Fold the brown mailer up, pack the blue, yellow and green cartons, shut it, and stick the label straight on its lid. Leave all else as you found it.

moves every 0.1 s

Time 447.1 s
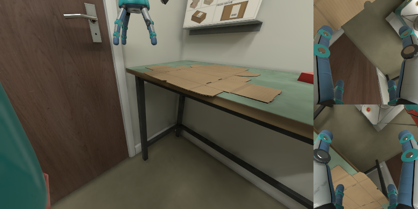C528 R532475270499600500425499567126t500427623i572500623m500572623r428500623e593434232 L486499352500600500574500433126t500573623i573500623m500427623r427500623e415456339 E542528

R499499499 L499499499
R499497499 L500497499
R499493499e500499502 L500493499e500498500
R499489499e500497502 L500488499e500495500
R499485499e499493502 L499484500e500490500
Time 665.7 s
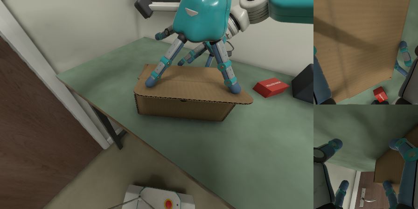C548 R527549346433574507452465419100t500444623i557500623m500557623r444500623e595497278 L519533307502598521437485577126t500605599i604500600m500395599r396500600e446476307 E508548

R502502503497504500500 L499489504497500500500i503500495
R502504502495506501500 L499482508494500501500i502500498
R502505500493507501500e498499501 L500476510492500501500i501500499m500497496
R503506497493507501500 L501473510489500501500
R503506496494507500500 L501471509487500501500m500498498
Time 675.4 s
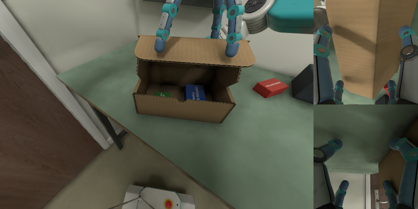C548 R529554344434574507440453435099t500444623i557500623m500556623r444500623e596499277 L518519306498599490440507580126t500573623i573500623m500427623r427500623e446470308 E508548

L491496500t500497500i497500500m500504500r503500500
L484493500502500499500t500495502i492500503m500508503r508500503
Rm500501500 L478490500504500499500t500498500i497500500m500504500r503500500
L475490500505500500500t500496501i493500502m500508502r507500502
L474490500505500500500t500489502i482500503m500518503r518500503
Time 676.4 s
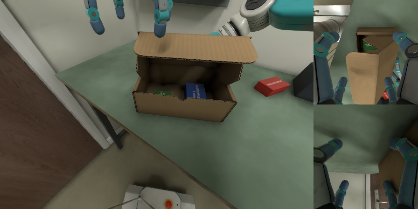C548 R529553344433574507440453435100t500444623i557500623m500557623r444500623e597498277 L494511306500600500440500580111t500563623i562500624m500439623r438500624e421466309 E508548

L473500496t500495500i497500500m500503500r503500500
L474502495i500500499m500499499r500500499
L475504495t500498499i500500499m500501499r501500499
L477506494t500501499i501500499m500498499r499500499
L480508494t500498500i496500500m500505500r504500500
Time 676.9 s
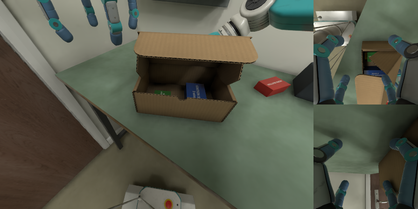C548 R529553344434574507440453435100t500444623i557500623m500557623r444500623e597498277 L479514304500600500440500580095t500556623i554500624m500447624r446500624e407467305 E508548

L486507495i501500499m500498499r499500499
L491504496t500499500
Lm500498500
L499500499m500499500
hold
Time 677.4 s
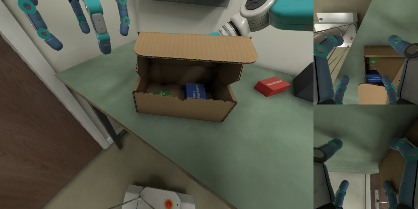C548 R529553344434574507440453435100t500444623i557500623m500557623r444500623e597498277 L475516303500600500440500580096t500555623i554500623m500445623r446500623e403469304 E508548

hold
L500503491503500500500t500499500
L500509481506500500500i499500500m500501500r501500500
L501517470509500499500t500495500i493500500m500507500r507500500
L505524464512500499500t500497500i496500500m500503500r504500500
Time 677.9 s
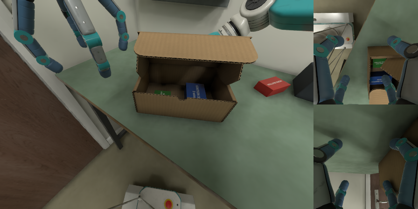C548 R529553344434574507440453435100t500444623i557500623m500557623r444500623e597498277 L476521296501600508440494580093t500553623i553500623m500447623r447500623e404471304 E508548

L515528467515500499500t500495500i493500500m500507500r507500500
L527528474516500499500t500489499i485500499m500515499r515500499
L536526482515500499500t500502500i498500500m500502500r502500500
L542522488513500499500t500496500i490500500m500509500r510500500
L545517492509500499500t500502500i505500500m500495500r495500500
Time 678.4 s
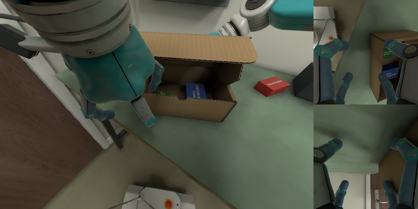C548 R529553344434574507440453435100t500444623i557500623m500557623r444500623e597498277 L491536284503594535440474575078t500548623i543500623m500456623r457500623e430485306 E508548

L546513496506500500500t500498500i503500500m500498500r497500500
L544510500504500500500
L542508504503501499500
L534508511
L525508517e514497497
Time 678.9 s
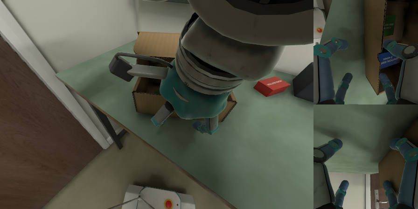C548 R529553344434574507440453435100t500444623i557500623m500557623r444500623e597498277 L516543287503591542440468573078t500546623i546500623m500455623r454500623e451489303 E508548

L516512518
L509516516499500500500
L504519512498500500500
L501517509498500499500
L500513506498500500500
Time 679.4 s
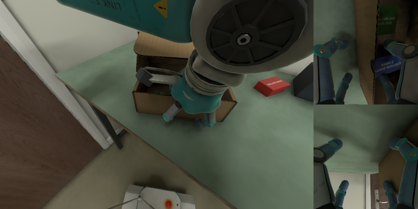C548 R529553344434574507440453435100t500444623i557500623m500557623r444500623e597498277 L520552294503592539440470574078t500546623i546500623m500455623r454500623e452491302 E508548

L500508503
L500503501
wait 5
L500498499
hold
L501498499
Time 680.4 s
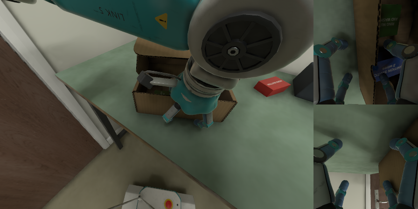C548 R529553344434574507440453435100t500444623i557500623m500557623r444500623e597498277 L520554295503592539440471574078t500546623i546500623m500455623r454500623e451492301 E508548

hold
hold
hold
L500501499
L500503499
L499504500
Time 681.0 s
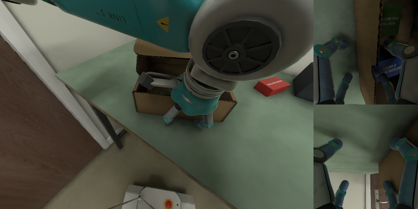C548 R529553344434574507440453435100t500444623i557500623m500557623r444500623e597498277 L520554295503592539440471574078t500546623i546500623m500455623r454500623e452492301 E508548

L499505500
L500505500
L500505499
L500498499
Lr500500501
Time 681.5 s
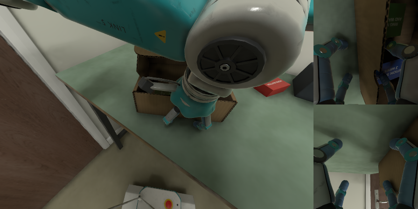C548 R529552344434574508440453435100t500444623i557500623m500557623r444500623e597498277 L520556295503592539440470574078t500546623i546500623m500455623r454500622e451493301 E508548

hold
hold
hold
hold
L500500499
L499501499
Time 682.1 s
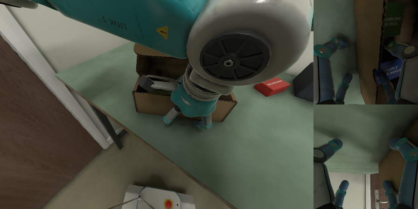C548 R529553344434574507440453435100t500444623i557500623m500557623r444500623e597498277 L520556295503592539440471574078t500546623i546500623m500455623r454500623e452493301 E508548

L499502501
L500502504
L500502506
L500501507
L500501506r500500501
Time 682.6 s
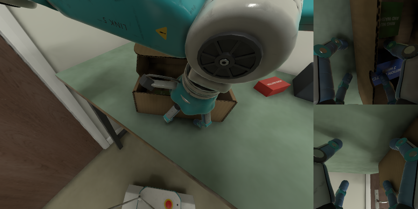C548 R529553344434574507440453435100t500444623i557500623m500557623r444500623e597498277 L520556297504592539440471575078t500546623i546500623m500455623r454500622e451493301 E508548

L500501505
L499502504
hold
L499502502499499501500r499500502
hold
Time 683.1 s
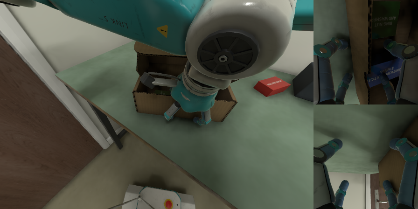C548 R529552344434574507440453435099t500444623i557500623m500557623r444500623e597498277 L521556298504592539440471575078t500546623i546500623m500455623r455500623e451493301 E508548

L499501501
Rm500500499 L498499500
L499497499t500501500i501500500m500498500r497500501
L501495497
L504494495498500500500t500504500i504500500m500496500r496500499
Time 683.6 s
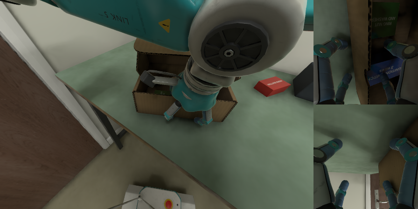C548 R529553344434574507440453435099t500444623i557500623m500556623r444500623e597498277 L521555297503592538440471574080t500547623i546500623m500453623r452500624e451492301 E508548

L506496493497500499500t500503500r497500499
L507498493498500499500t500504500i505500500m500496500r496500499
L508499493498500499500t500504500i504500500m500496500
Rm500500501 L509498494497500500500t500504500i504500500m500496500r497500500
L509498495497500500500t500504500i504500500m500495500r496500500
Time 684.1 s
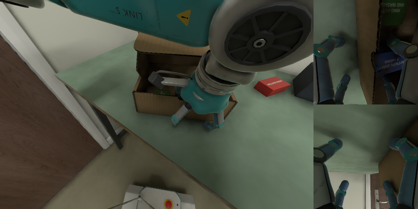C548 R529553344434574507440453435099t500444623i557500623m500556623r444500623e597498277 L525554294504594534440475576090t500552623i552500623m500449623r448500623e454493300 E508548

L509499496497500499500
L508501497497500499500t500503500i504500500m500496500r496500500
L506503498497500500500
L503505500497500501500
L501507501497500500500t500499500i499500500m500501500r501500500
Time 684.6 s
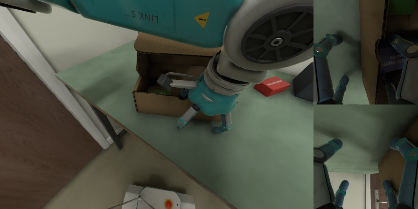C548 R529553344434574507440453435099t500444623i557500623m500556624r444500623e597498277 L528556293504596528440480577099t500556623i556500623m500444623r444500624e457494299 E508548

L500506501498500500500i499500500m500501500
L500504501
Rm500501499
L500500500499500500500
Lt500498500i497500500m500503500r503500500
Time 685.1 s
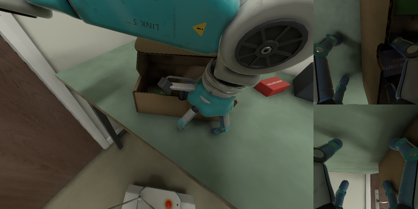C548 R529553344434574507440453435099t500444623i557500623m500556623r444500623e597498277 L529559294504596526440481577097t500555623i555500623m500445623r445500623e457496298 E508548

Lt500497500i494500500m500505500r505500500
Lt500498500i497500500m500503500r502500500
Lt500498500i495500500m500505500r504500500
Li498500500m500502500r502500500
Rm500502500 Li495500500m500504500r504500500
Lt500495500i490500500m500510500r510500500
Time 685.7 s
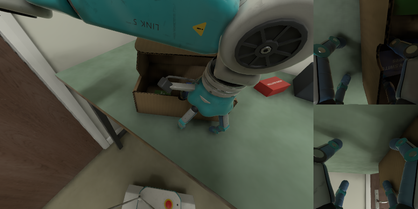C548 R529553344434574507440453435099t500444623i557500623m500556623r444500623e597498277 L529559294504596526439481577088t500552623i549500623m500450623r450500623e457496298 E508548

Lt500499500i498500500m500502500r502500500
Lt500495500i493500500m500507500r507500500
Lt500493499i491500499m500509499r509500499
Lt500492500i489500499m500511499r511500499
Lt500492500i491500499m500509499r511500499
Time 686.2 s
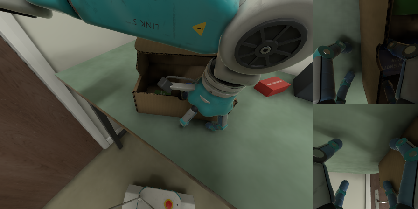C548 R529553344433574507440453435100t500444623i557500623m500557623r444500623e597498277 L529558294504596526439481577070t500547623i536500622m500463622r456500623e457495298 E508548

Lt500495500i498500500m500502500r507500499
Lt500498500i504500501m500496501r504500500
L500500499t500499500i507500501m500493501r502500500
L500499500t500500499i507500501m500493501r501500500
L500499502i505500500m500494500r499500500
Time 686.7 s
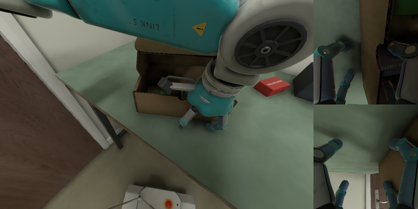C548 R529553344433574507440453435100t500444623i557500623m500557623r444500623e597498277 L529559294504596526440481577076t500548623i541500623m500459623r455500623e457496298 E508548

Rm500501500 L500499505t500501500i504500500
L501498506i503500500m500497500r499500500
L501498506i503500500m500498500r499500500
L500498504t500497500i498500500m500502500r503500500
Lt500493500i492500499m500508499r509500499
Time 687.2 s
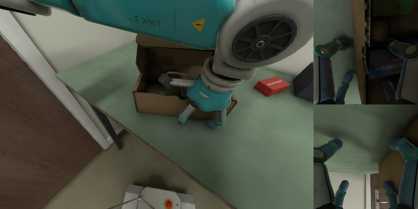C548 R529553344433574507440453435100t500444623i557500623m500557623r444500623e597498277 L529558297504596526439481577079t500548623i543500623m500456623r455500623e456495298 E508548

L500499500t500491499i488500498m500512498r512500498
Lt500493500i492500499m500508499r510500499
Lt500492499i495500499m500505499
Lt500495499i500500501m500500501r506500499
Lt500498500i501500500m500499500r502500500
Lt500501500i503500500m500497500r499500500
Lt500502500i504500500m500496500r498500500
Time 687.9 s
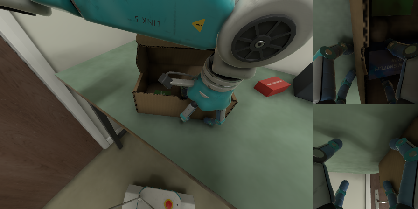C548 R529553344433574507440453435100t500444623i557500623m500557623r444500623e597498277 L529559297504596526439481577069t500548623i535500622m500465622r455500623e456495298 E508548

Lt500503500i504500500m500496500r498500500
Lt500502500
Lt500504500i504500500m500496500r497500500
Lt500503500r497500500
Lt500499500i504500500m500496500
Lt500497500i508500501m500492501
